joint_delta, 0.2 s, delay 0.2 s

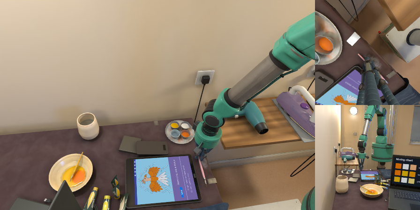R joints -52 14 59 85 0 22 54, 385 455 15, 0 0 -100, -3 -100 0, 11. Torso joints 178. Camera -96 777 880, 68 -15 -72, -16 -99 5

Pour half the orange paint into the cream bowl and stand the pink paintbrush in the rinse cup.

R500469486521500525500489
